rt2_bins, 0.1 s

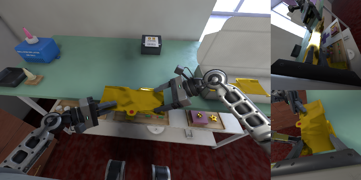R 394 -56 16, 0 77 -64, 100 1 1, 91. L 351 122 3, 53 -83 -19, -34 0 -94, 16. Base. Camera 116 8 404, 63 7 -77, 10 -99 0

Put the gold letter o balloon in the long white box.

0 128 128 128 128 128 128 45 128 128 129 128 128 128 237 128 128 128
